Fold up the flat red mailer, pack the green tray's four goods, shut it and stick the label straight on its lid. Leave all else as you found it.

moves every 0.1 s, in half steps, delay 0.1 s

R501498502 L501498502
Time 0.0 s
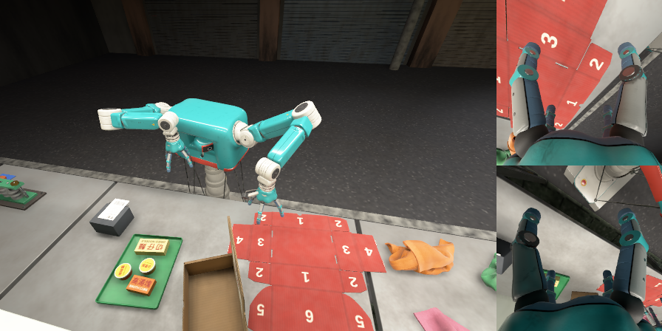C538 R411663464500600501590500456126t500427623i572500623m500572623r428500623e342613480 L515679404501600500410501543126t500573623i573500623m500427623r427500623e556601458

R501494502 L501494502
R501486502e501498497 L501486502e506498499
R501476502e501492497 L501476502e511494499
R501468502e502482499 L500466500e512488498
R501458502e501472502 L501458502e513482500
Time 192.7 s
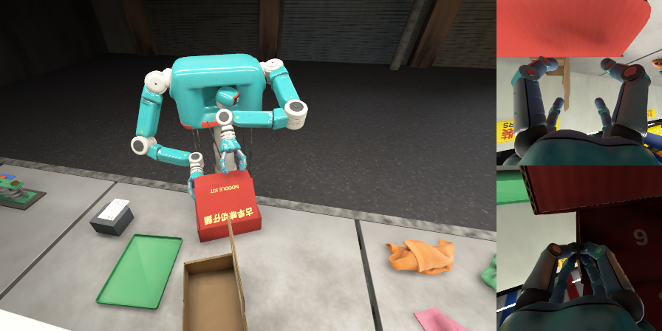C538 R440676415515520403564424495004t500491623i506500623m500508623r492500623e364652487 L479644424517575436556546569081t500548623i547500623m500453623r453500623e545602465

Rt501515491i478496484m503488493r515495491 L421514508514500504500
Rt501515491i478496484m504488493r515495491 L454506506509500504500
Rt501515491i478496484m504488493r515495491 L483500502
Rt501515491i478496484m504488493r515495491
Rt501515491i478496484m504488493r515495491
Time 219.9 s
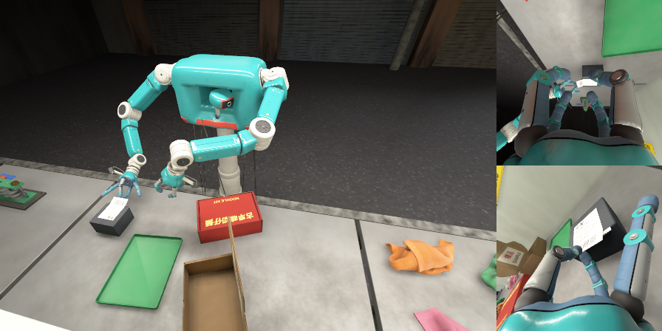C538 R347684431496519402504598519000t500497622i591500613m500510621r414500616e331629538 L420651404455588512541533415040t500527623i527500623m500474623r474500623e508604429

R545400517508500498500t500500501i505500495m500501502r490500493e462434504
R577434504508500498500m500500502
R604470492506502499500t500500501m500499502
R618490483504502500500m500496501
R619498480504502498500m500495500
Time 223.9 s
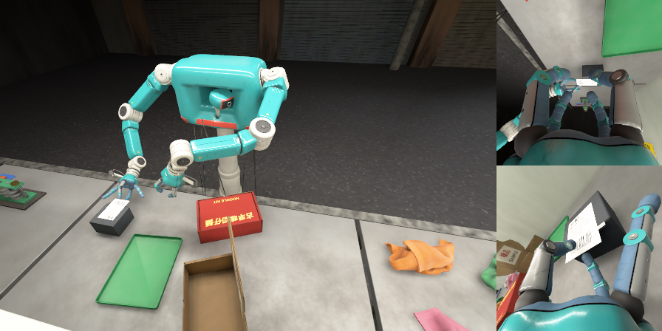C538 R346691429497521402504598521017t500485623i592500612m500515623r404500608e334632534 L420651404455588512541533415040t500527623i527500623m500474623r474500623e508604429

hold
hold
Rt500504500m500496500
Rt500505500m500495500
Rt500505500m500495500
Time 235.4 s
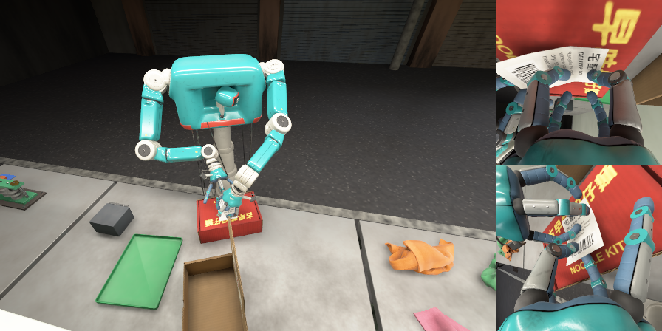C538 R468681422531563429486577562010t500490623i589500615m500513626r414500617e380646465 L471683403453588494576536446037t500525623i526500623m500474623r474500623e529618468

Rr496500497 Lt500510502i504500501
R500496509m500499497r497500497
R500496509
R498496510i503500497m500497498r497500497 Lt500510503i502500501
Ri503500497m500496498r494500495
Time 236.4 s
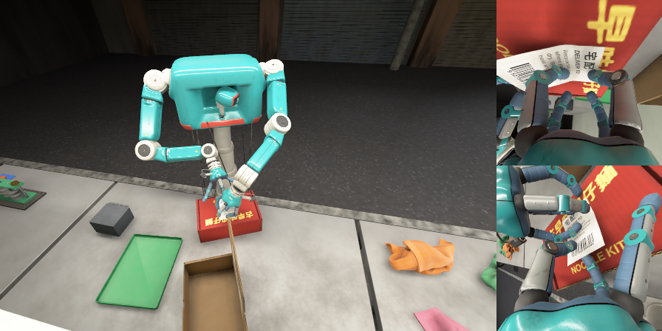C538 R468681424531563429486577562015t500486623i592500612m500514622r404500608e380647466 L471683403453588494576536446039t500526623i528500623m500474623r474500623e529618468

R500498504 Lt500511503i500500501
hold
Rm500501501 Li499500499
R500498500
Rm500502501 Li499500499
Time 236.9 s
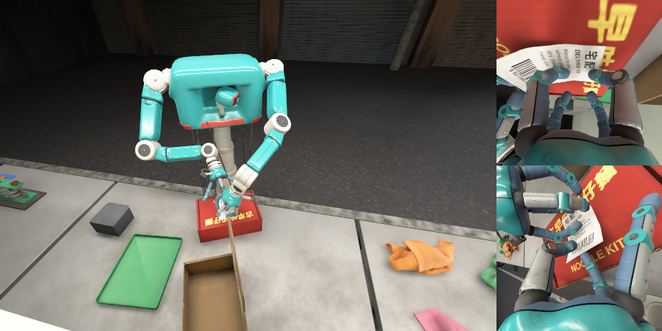C538 R468681424531563429486577562012t500486623i592500612m500512622r404500608e380647466 L471683403453588494575536445040t500527623i528500624m500474623r474500623e529618468

R499498503
hold
R500498500 Lt500510503
hold
hold
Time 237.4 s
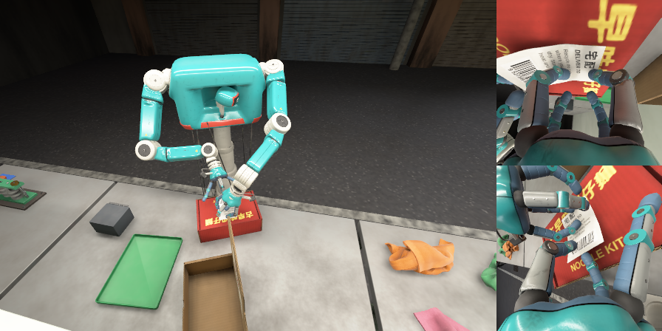C538 R468681425531563429486577562014t500486623i592500612m500514623r404500608e380647466 L471683403453588494576536445040t500527623i527500623m500474623r474500623e529618468

hold
Lt500510502
R502498499 Lt500509502
hold
hold
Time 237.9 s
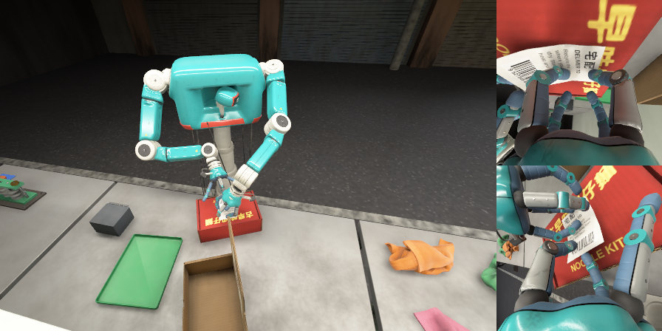C538 R468681425531563429486577562014t500486623i592500612m500514623r404500608e380647466 L471683403453588494576536445039t500526623i527500623m500474623r474500623e529618468

hold
R490484523
R475470543
R446450535
R422436514
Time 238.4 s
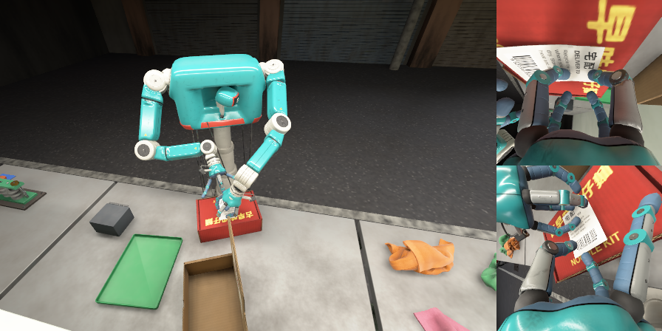C538 R466678429531563429486577562014t500486623i592500612m500514623r404500608e377647467 L471683403453588494575536445039t500526623i527500623m500474623r474500623e529618468

R403442492
R397456477
R412468474e411454507
R433476481e435464510
R465486489e464478505
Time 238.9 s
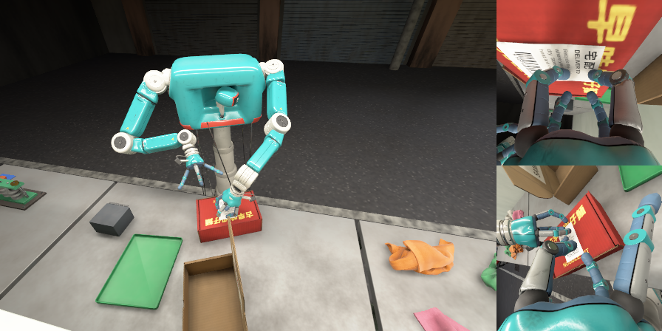C538 R442665427532563429486577562014t500486623i592500612m500514623r404500608e353637468 L471683403453588494576536446039t500526623i527500623m500474623r474500623e529618468

R489494497 Lt500509503
Ri505500495
Ri503500497
L500496500500500500500
Ri503500497 L503492501
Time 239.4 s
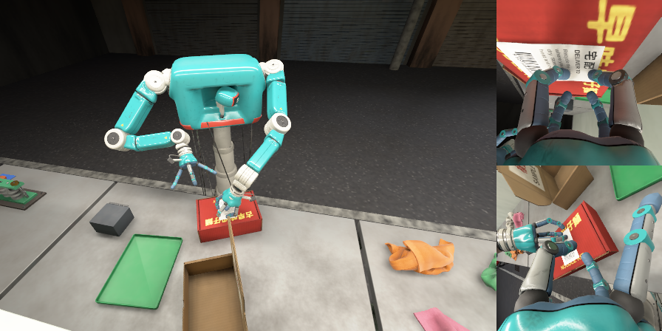C538 R437663426532563429486577562014t500486623i593500612m500514623r404500608e349634468 L471683403453588494576536445039t500526623i527500623m500474623r474500623e529618468

Ri506500495 L505488504
L499484523t500504500
Ri503500497 L492482545t500499499
Ri502500498 L491490555t500494498
L490500549t500493498
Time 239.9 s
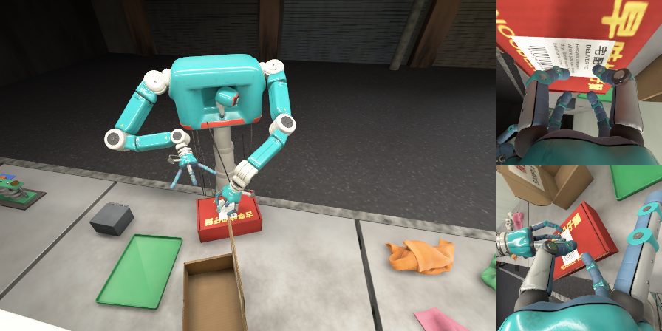C538 R437663426531563429486577562014t500486623i596500609m500514623r404500608e349634468 L470680408453588494576536445047t500534625i527500623m500474623r474500623e536620469

Ri502500498 L493514529t500495499
Ri503500497 L497522511
L497514504
hold
hold
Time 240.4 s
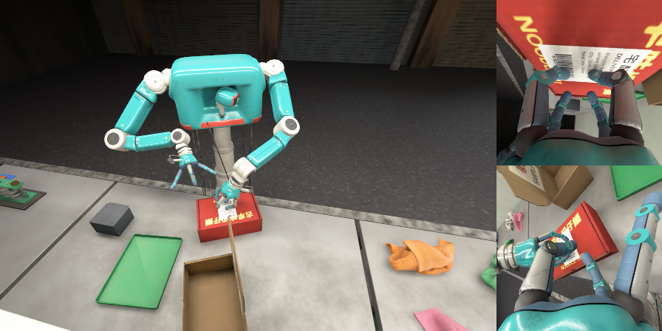C538 R437663426531563429486577562014t500486623i594500610m500514623r404500608e349634468 L469683414453588494575536445039t500526623i527500623m500474623r474500623e539623472

L500484500
L500468500
L502458499
L502460499
L502476499
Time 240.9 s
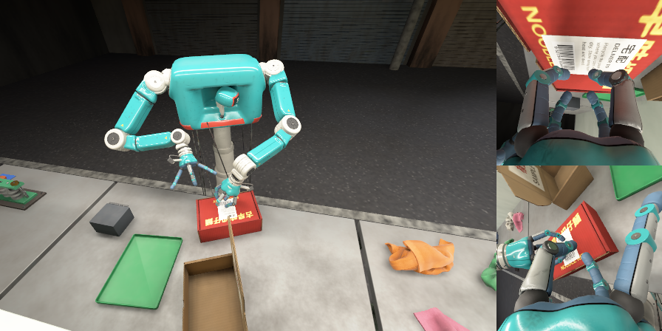C538 R437663426531563429486577562014t500486623i594500610m500514623r404500608e349634468 L469678414453588494575537446040t500527623i527500623m500474623r474500623e541622471

L500492500
hold
hold
hold
hold
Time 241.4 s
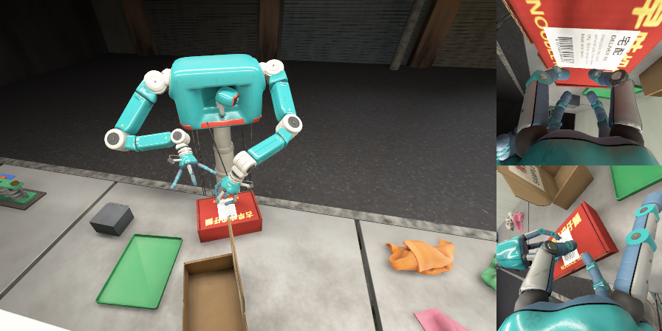C538 R437663426531563429486577562014t500486623i594500610m500514623r404500608e349634468 L469676414453588494575537446040t500527623i527500623m500474623r474500623e542620471

L498520505
L498540510
L498540510
L497528504
L499516503
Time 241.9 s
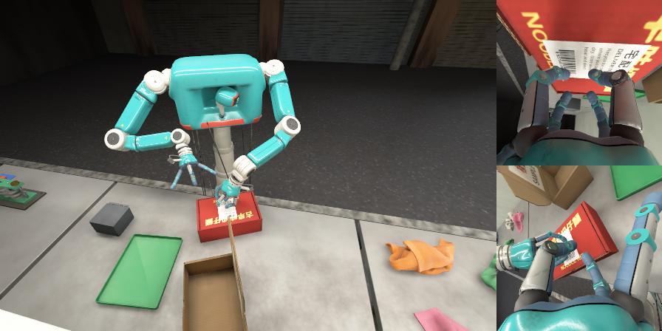C538 R437663426531563429486577562014t500486623i594500610m500514623r404500608e349634468 L469682415453588494575537445040t500527623i527500623m500474623r474500623e540623472

hold
hold
L498504505494500497500
L498506505485500497500t500503501
L499506507482500496500t500504502
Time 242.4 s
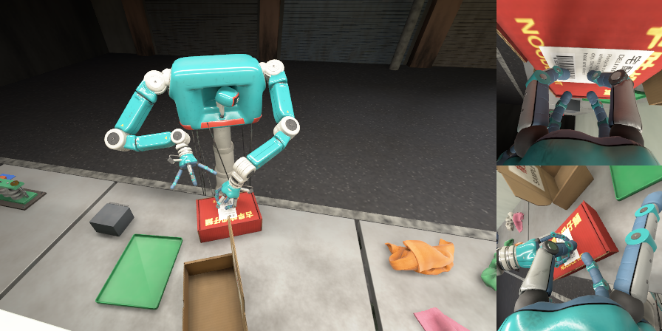C538 R437663426531563429486577562014t500486623i594500610m500514623r404500608e349634468 L469684415454588492576534444037t500524622i527500623m500474623r474500623e540624473

L500506504485500497500
L499506503492500498500t500504502e508500502
hold
Lt500505501i503500502
hold
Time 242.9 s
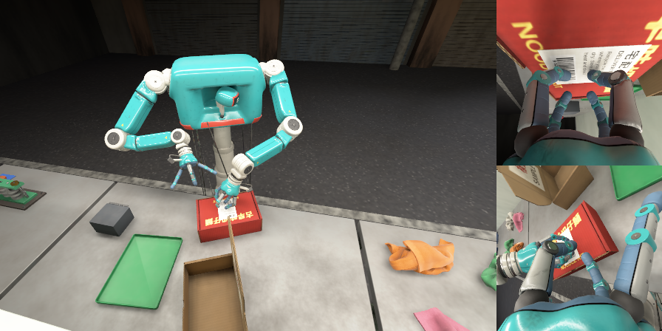C538 R437663426531563429486577562014t500486623i594500610m500514623r404500608e349634468 L469684416456588482576526441038t500525623i525500622m500474623r474500623e543625474

hold
R490488498t500491500m500509500 L503482501t500505502i504500502
R482480496t500483500m500517500 L507456501t500506502i505500502
R487484498t500479500m500522500 L527430504t500501500i502500501
L551416511t500497499i499500500
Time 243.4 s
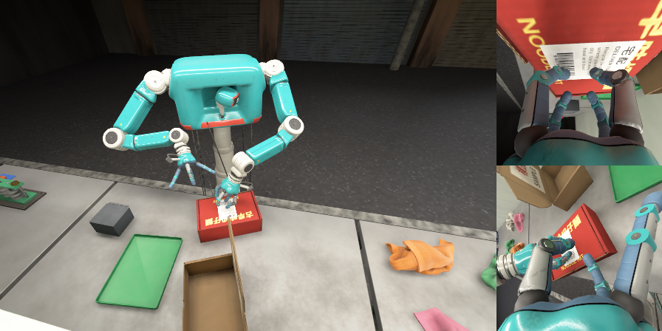C538 R435661425531563429486577562028t500478623i594500610m500520623r404500608e347632468 L469680415456588482576526441043t500530624i528500624m500474623r474500623e545623473

R501496502 L567412516i499500499
Rm500504500 L570414517i499500499
L559428514500500500500
L544446511
L523470506
